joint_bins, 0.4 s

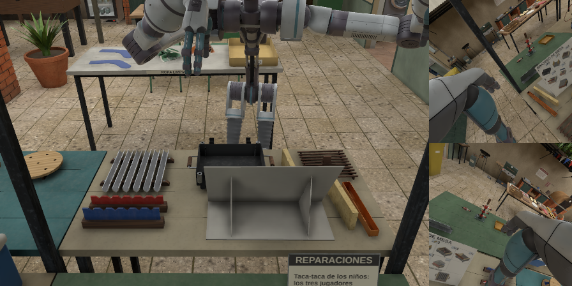R joints 104 21 -47 87 48 -107 44, 814 -58 561, -1 0 -100, 100 0 -1, 119, tips 21 -14 152, 30 130 154, 6 130 155. L joints 40 83 18 104 84 -94 11, 550 618 544, 0 0 -100, -100 0 0, 119, tips 21 13 152, 30 -130 154, 6 -130 154. Torso joints 510. Base. Camera 1784 188 892, -84 -18 -52, -20 98 -2

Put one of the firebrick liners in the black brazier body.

128 128 128 128 128 128 128 255 128 128 128 128 128 128 128 128 128 128 127 129 128 128 127 128 255 128 128 128 128 128 128 128 128 128 128 136 149 129
